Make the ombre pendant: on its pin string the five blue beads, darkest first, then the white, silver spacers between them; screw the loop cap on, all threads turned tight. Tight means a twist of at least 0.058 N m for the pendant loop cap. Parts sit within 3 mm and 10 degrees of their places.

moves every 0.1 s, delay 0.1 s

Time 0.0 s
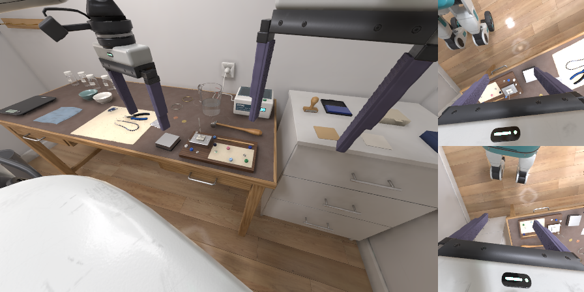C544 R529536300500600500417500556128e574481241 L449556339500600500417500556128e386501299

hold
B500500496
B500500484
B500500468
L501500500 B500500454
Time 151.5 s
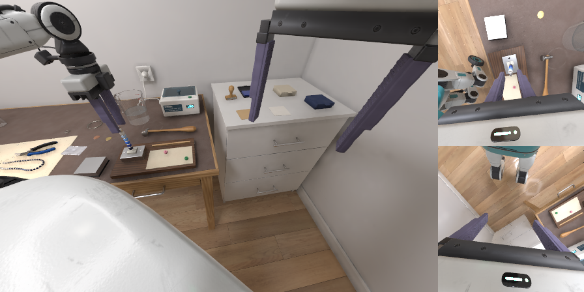C543 R532538299500600500417500555128e577483240 L418573349501600500490500600035e378518287

L499486499
L497478499500498500500e503489499
L494473498500496500500e505478495
L486478496500491500500e503475486
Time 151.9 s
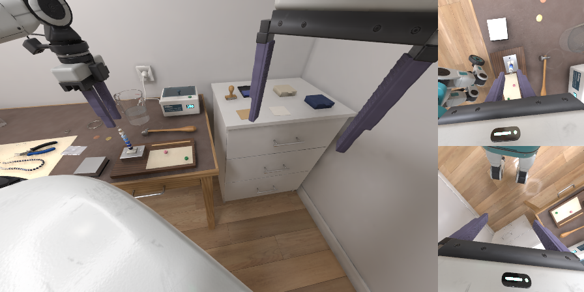C543 R532538299500600500417500555128e577483240 L416564349500600500487500599035e379513285

L478488494500486500500e500482481
L473493493500483500500e499488480
L472495493500482500500
L473496493500483500500
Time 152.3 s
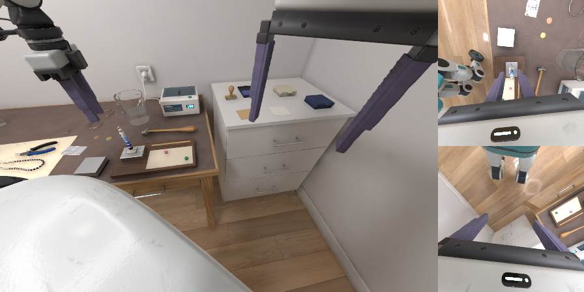C543 R532538299500600500417500556128e578483240 L406560346501600500464500593035e379507277

L474496493500484500500
L477496494500486501500
L482497495500489501500
L489499497500493500500
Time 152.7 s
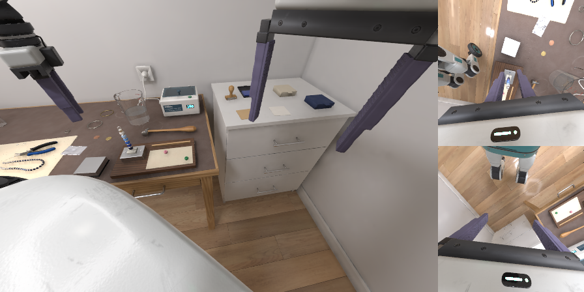C543 R532538299500600500417500555128e577483240 L396559343500600500445500583035e379505271

L494499498500496500500
L497500499
hold
hold
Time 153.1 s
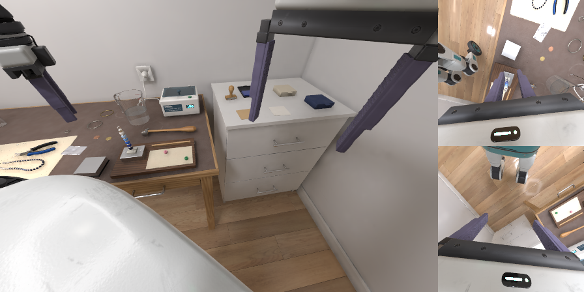C543 R532538299500600500417500555128e577483240 L394558342500600500442500581035e378505270

hold
hold
hold
hold
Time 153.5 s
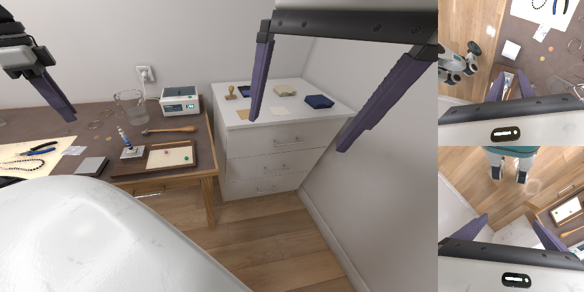C543 R532538299500600500417500555128e577483240 L394558342500600500442500581035e378505270

hold
hold
hold
hold
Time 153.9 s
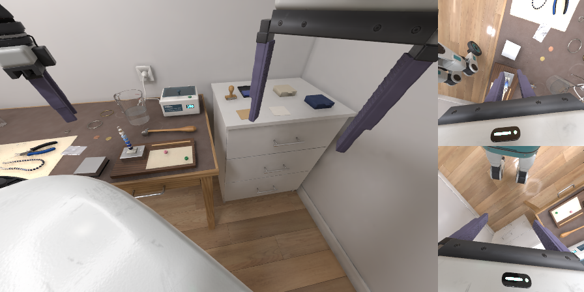C543 R532538299500600500417500555128e577483240 L394558342500600500442500581035e378505270

done
